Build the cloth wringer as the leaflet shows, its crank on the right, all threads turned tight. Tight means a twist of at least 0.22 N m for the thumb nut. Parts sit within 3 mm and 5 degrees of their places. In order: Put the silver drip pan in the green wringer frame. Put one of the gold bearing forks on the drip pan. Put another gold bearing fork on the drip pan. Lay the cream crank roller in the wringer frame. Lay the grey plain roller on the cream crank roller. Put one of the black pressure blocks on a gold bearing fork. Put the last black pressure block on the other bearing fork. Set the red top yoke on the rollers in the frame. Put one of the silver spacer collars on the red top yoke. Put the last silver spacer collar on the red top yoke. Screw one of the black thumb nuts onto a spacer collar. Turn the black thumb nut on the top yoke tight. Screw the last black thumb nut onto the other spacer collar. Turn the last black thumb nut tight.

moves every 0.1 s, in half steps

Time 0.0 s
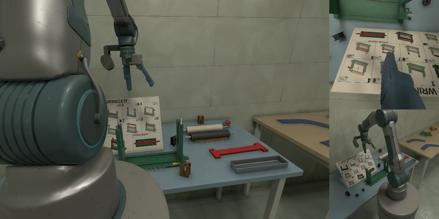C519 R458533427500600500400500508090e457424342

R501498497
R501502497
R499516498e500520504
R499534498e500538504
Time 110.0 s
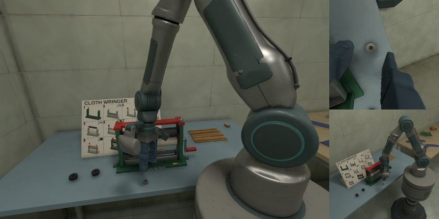C519 R476597369491598483455481413046e516449356

hold
hold
R496522502500500500479
R491550505
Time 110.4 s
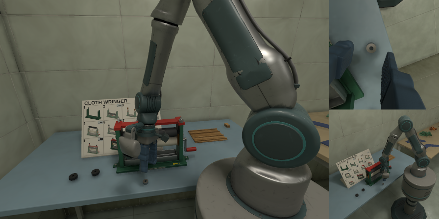C519 R475600369491598483455481413045e515450357

R489570506
R493570504
R498554501
R503536501
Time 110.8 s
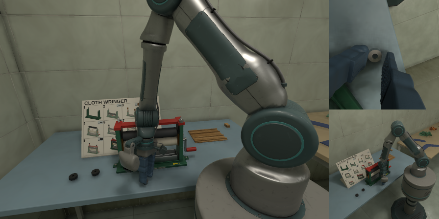C519 R474613370491598483455481413025e504459365

R503524501
R503520501
R502512499
hold
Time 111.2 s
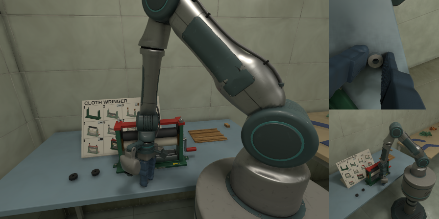C519 R474617371491598483455481413025e501462367

R501500497500500500500
hold
hold
R501500497500500500491
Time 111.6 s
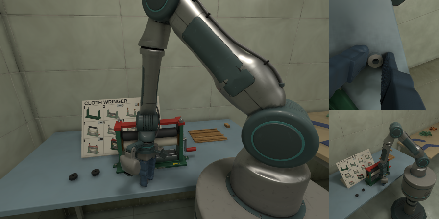C519 R474617371491598484455482413025e501462367

hold
hold
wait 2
R501498497500500500495
hold
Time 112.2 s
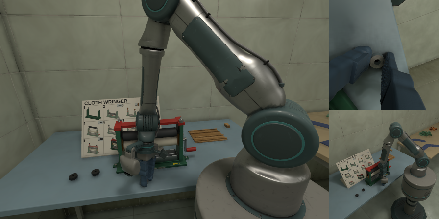C519 R474617371492598484455482413020e501462367

hold
hold
R501474497
R501446497
R501418497498498501500
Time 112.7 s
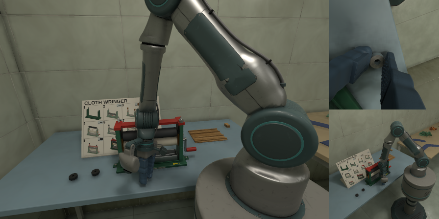C519 R474614371492598484455482412020e504459364

R502404499498494501500
R498390501498492501500
R496384505499492498500
R490382510499492498500
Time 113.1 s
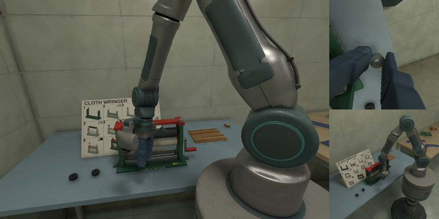C519 R473591371491598483459481411020e519447354

R483384518499490498500
R472390528498490501500
R462396539498490501500
R450410551497492499500
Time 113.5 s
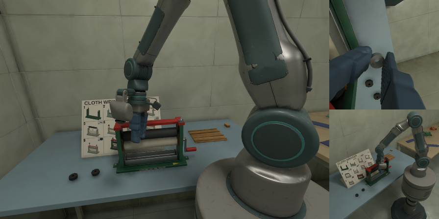C519 R468568377492598482465480408020e530441348

R440422562499492498500
R429440572500492500500
R425454576500490500500
R423466577498490501500
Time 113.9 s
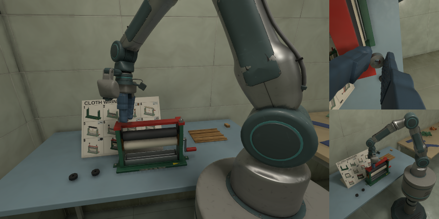C519 R454555391495598481471480406020e523445354

R425476576499492503500
R442492561501494502500
R460508540501496502500
R480518518
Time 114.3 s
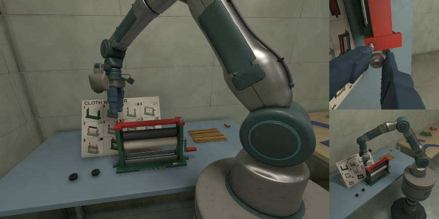C519 R442553404496598480475479405020e513452363

R494518506
R502510499
hold
hold
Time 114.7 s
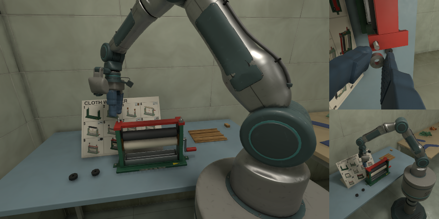C519 R441556405495598480476480405020e512454364

hold
R512500496
R520502494
R522504495
R516506496
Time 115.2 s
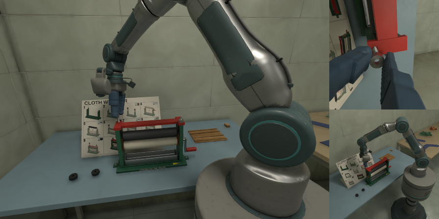C519 R444557404495598480475479405020e514453364

R508510498
R504514498
R503516496
R503518496
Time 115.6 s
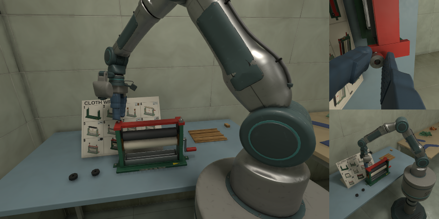C519 R445560404495598480476479405020e513453364

R503518496
R502514499
R502506499
hold
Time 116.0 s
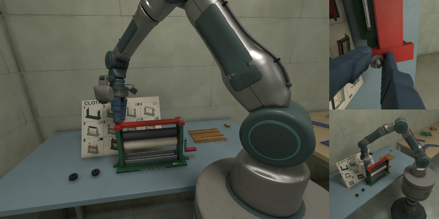C519 R445564404495598480476479405020e512454365

hold
R501498497500500500510
hold
hold
hold
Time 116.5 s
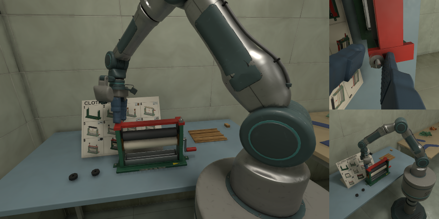C519 R444564404495598480476479405030e512454365

hold
hold
R499478494500498500525
R493464488503490501500
R471482475504466500500
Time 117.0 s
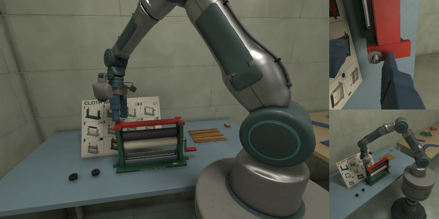C519 R444562404495598480477479405054e513453364

R446518463507442501500
R429540456509428500500
R428540455510426502500
R431538455508426502500
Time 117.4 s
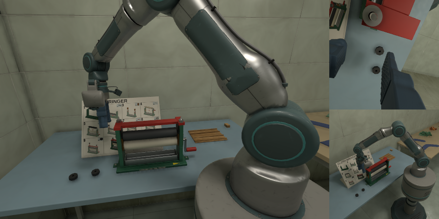C519 R431566396503599486523485404055e501459361

R431538455507426505500
R429542456507424505500
R432544457508424507500
R438554461506426508500
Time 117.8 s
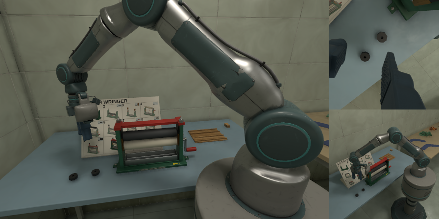C519 R416575387507600494570491429055e489468357

R449564468506428511500
R463576477505428509500
R476578485505432509500
R489566492502446508500
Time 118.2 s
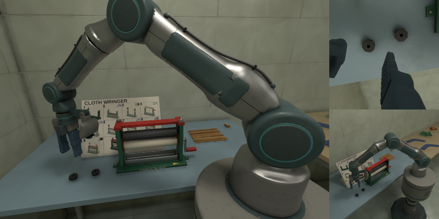C519 R408588382504600499594496467055e481476355

R498546496501462506500
R501520497500480504500
R503506496
R504498498501500502500
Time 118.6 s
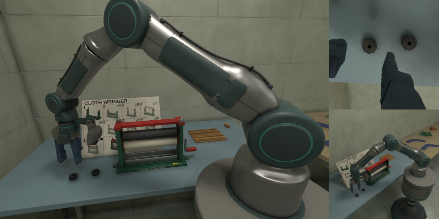C519 R406597382500600500600500491055e480478356

hold
hold
R492516493500510500482
R484538486500520500500
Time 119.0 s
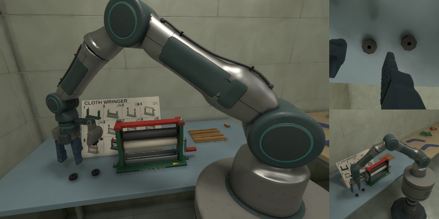C519 R406597382500600500599500490055e479479355

R481558485500528500500
R484560488500530500500
R494548492500524500500
R498532496501514502500
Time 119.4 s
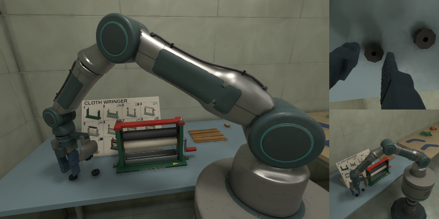C519 R403609379501600500596499471037e474488356

R502522499
R502520499
R499520498
R499518498
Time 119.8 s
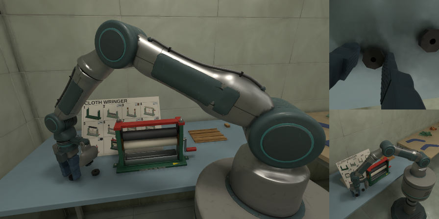C519 R402615380500600500595500467037e472490356

hold
R502500499
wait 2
R502498499500500500487
hold
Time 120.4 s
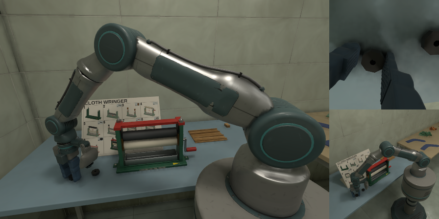C519 R402616380500600500595500468037e472491356

hold
hold
hold
hold
hold
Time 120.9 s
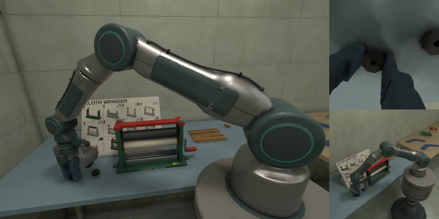C519 R402616380500600500595500468031e472492356

hold
R501496497500500500493
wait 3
R502472499
R504444498500498500500
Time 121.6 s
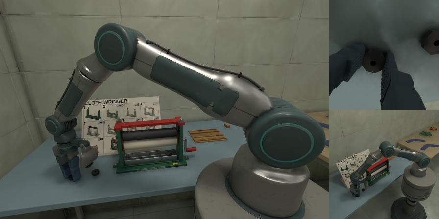C519 R402615380500600500595500468030e472491356

R512414501500486500500
R522402502500474500500
R535394506500466500500
R550394509500464500500
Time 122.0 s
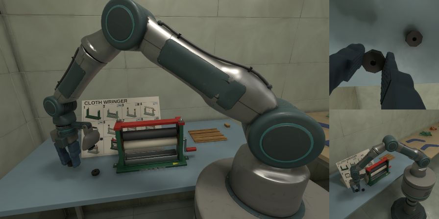C519 R406597380499600500598501483030e480478355

R563396512501462497500
R569400515501462497500
R576406516501462497500
R580410518499464498500
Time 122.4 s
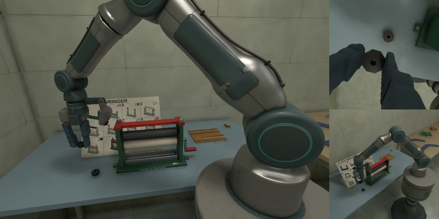C519 R417579383500600501600500506030e494462353

R582412522499462498500
R582414526501462497500
R582418535502462499500
R581424545502464499500
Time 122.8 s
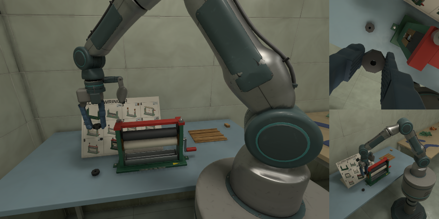C519 R436560389500600501593500536030e511450352

R577440563499464498500
R567460575501464497500
R549492567501470497500
R533514544502478499500
